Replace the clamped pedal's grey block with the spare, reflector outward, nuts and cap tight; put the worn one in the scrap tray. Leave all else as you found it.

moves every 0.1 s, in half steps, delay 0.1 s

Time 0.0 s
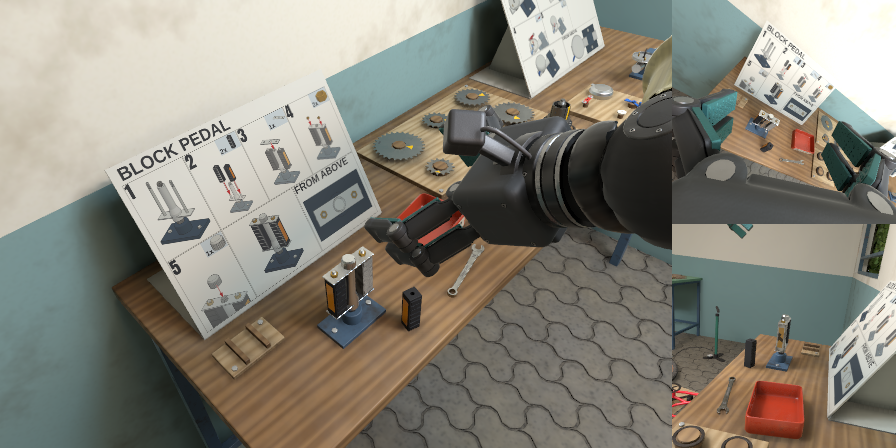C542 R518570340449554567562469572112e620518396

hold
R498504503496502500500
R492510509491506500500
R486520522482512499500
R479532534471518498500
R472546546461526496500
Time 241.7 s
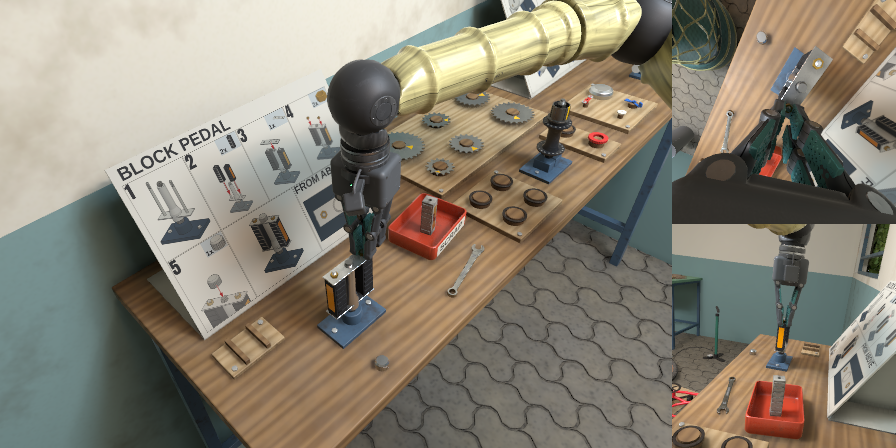C542 R507626385500600500414499551009e614574439

R508504486500602500500e507482495
R504504484500602500500
R503504483498600499500
R501504482497600501500
R496504482500604500500
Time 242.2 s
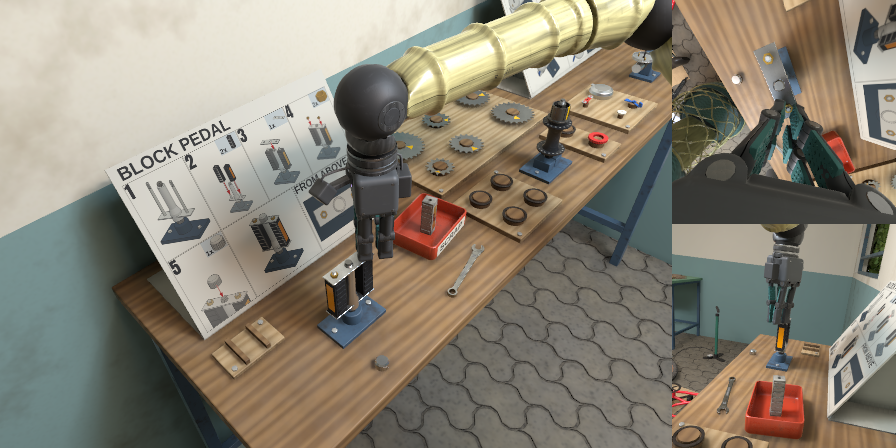C542 R509626381500600500499500600009e615567436

R494504483500604500500e495472484
R494504485500588500500e495480488
R494504490499568502500
R497504494497540501500
hold
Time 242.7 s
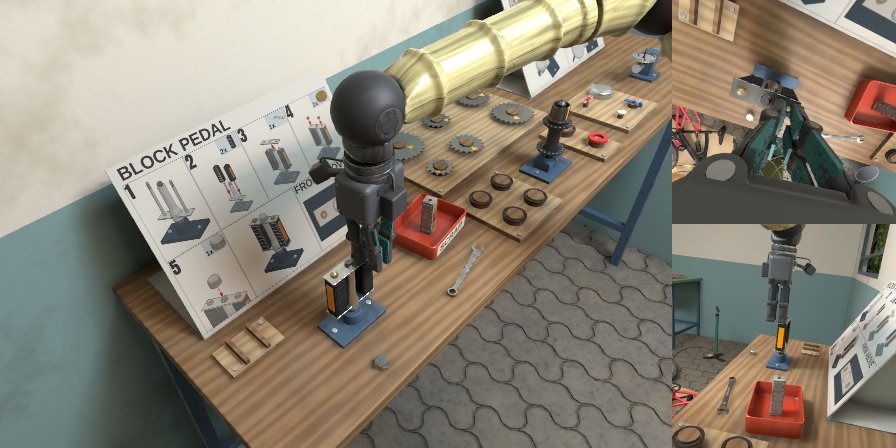C542 R508626378500600501570500572009e614560432

R499504497498504499500
hold
hold
R503500502500474500510
R506496506498446499507
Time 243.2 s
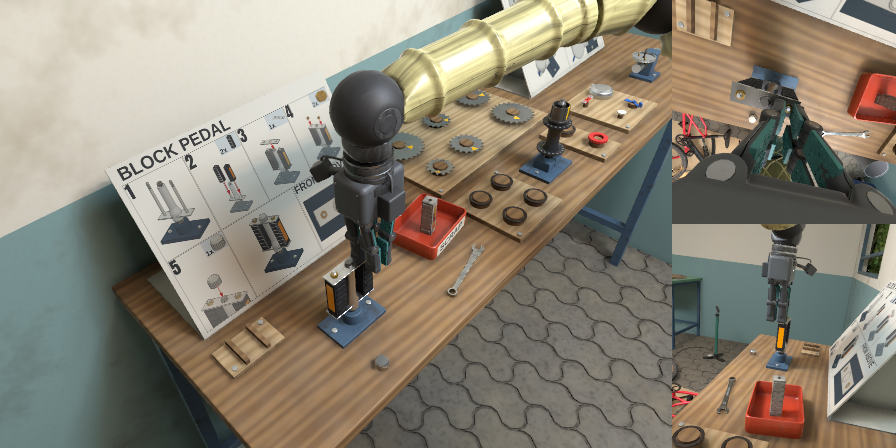C542 R508626378500600500571500570009e614560432

R507494508498420499500
R505496512498404499500
R502498513500398500500
R500500516500398500500e502534517
R498500515500398500500e500536516
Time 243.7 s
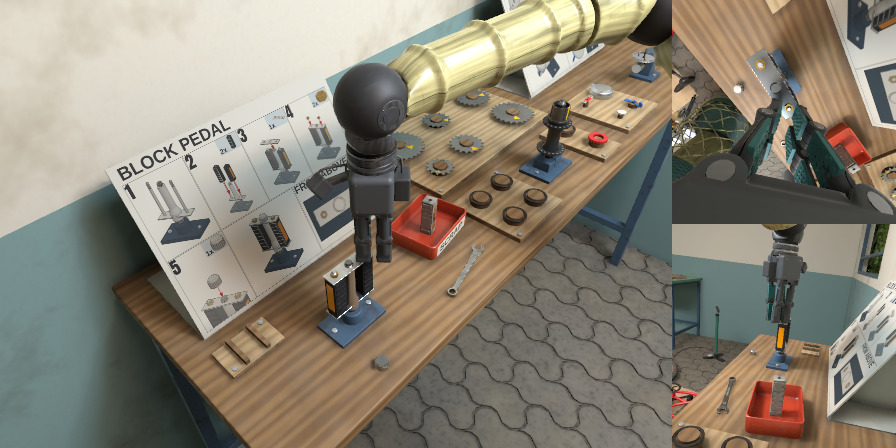C542 R509625381500600500498500600017e615565435

R494500515500400500500e497534514
R491500511500400500500e494526510
R491500509498400499500
R488498509500400500500
R486500508500398500500
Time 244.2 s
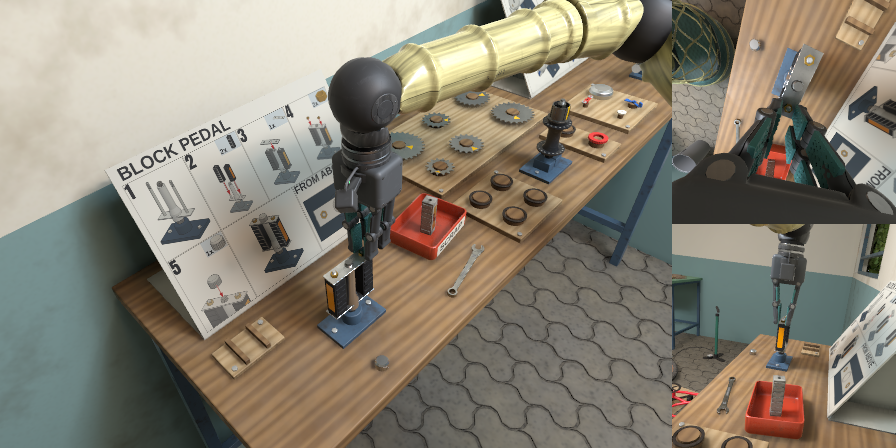C542 R507625384500600500419500558017e614573439

R486500504500396500500
R484500500500396500500e483522502
R483500497500396500500e477526501
R484502496500398500500
R488504493500410500500
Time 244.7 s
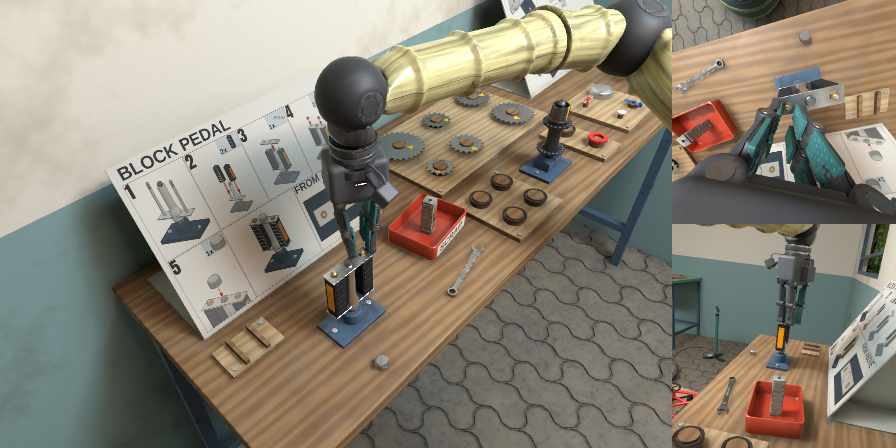C542 R503625385500600500406500467017e610579439

R491508492500430500500
R494504494500460500500
hold
hold
R503504502500526500490
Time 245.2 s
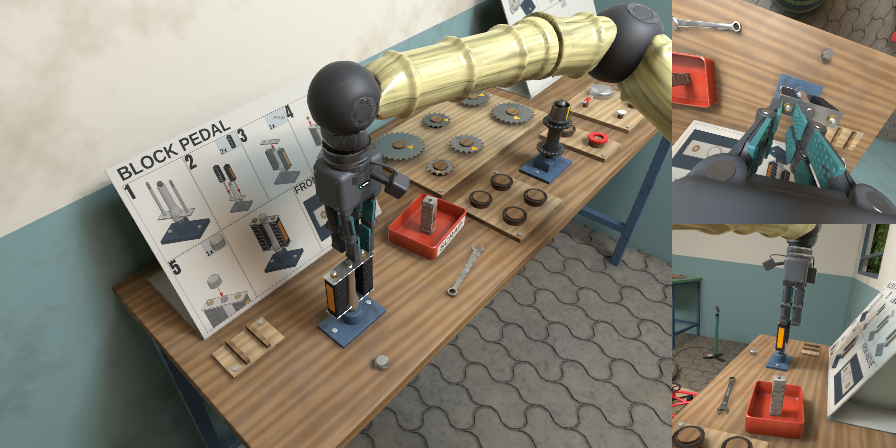C542 R501625384500600500428500430017e607581439

R507504504500554500500
R511504504502578501500
R514504503502596501500e517490503
R516504500500606500500
R517506498500608500496
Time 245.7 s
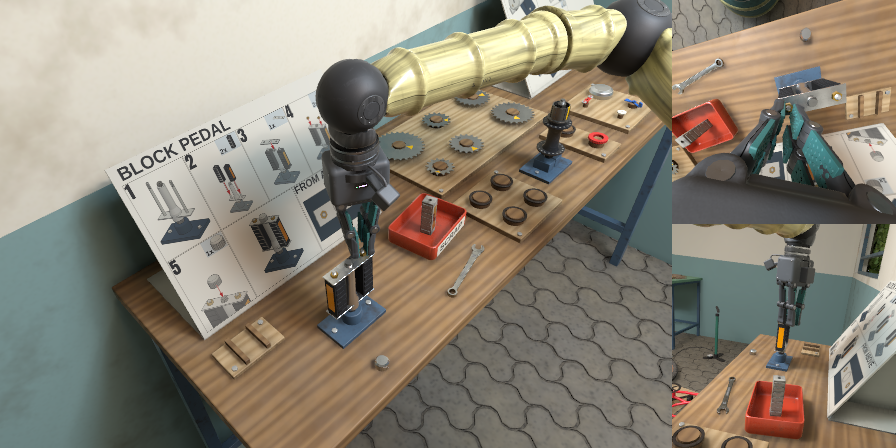C542 R504626385500600500401500485009e610579439

R516506493500608500500
R515506490500606500500
R513506489498604499500
R510506487498602499500e507482495
R509506484500602500500e503484495
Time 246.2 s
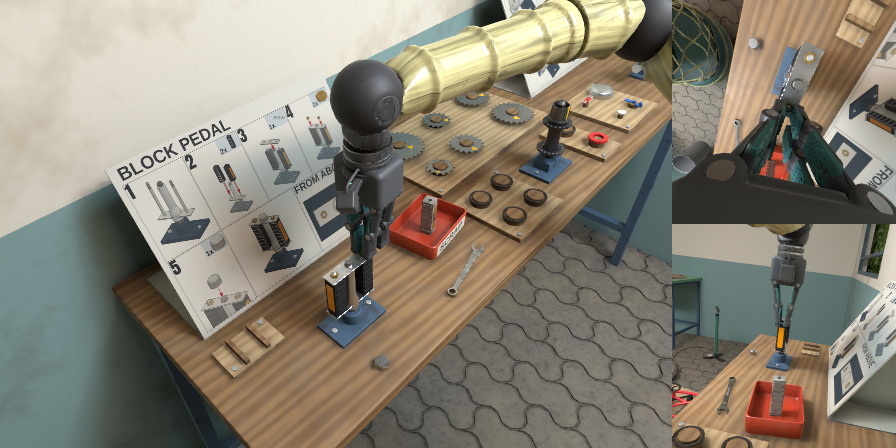C542 R508626384500600500431500573009e615573439

R505506482500602500500
R501506482498602499500
R499506481498604499500
R496506482500606500500
R494506483500604500500e495474484
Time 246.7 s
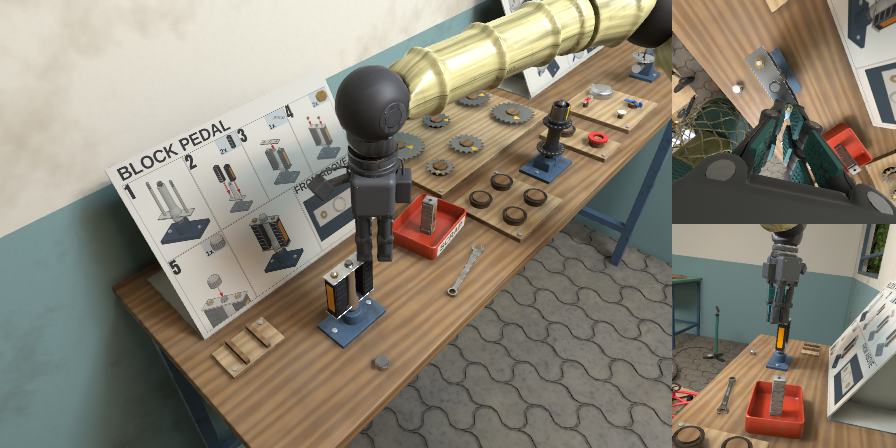C542 R509626380500600500518500598009e615566436

R492506486498590499500e493480487
R492506489498570499500e495482488
R495506493500542500500e497490494
R497506496500518500500e500498500
hold
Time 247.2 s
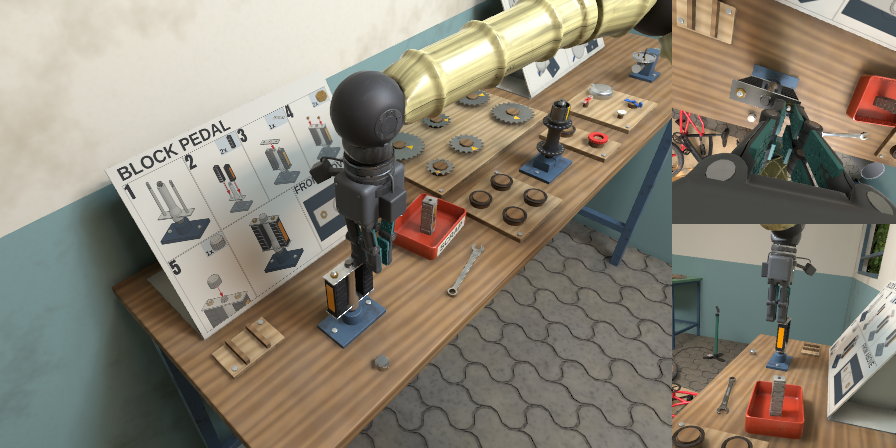C542 R508626377500600501571499570009e614560432

hold
R502502501498476499510
R504498505498448499507
R506498510497422501500
R506498515497406501500
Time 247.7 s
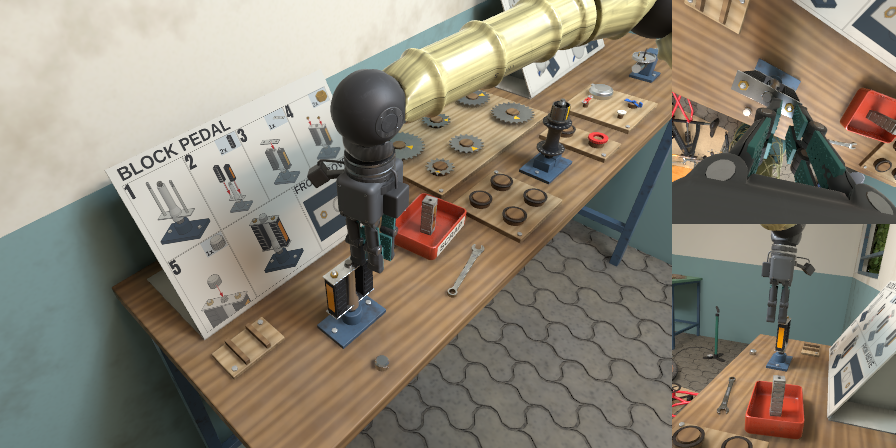C542 R508626378500600500552500585017e614562433

R505498516500398500500
R501498514500398500500e500534516
R498498512500398500500e497534514
R494500515500398500500e494528510
R492500514500400500500e493524508
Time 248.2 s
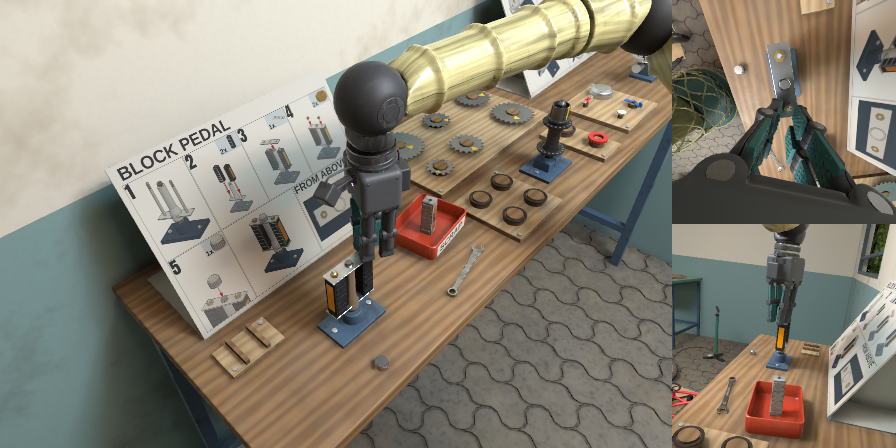C542 R509625382500600500462500592017e615570438

R490500510500400500500e492524507
R489500508500400500500e488522505
R485500506500398500500e486522504
R485500503500396500500e483520502
R484500500500396500500e481520501
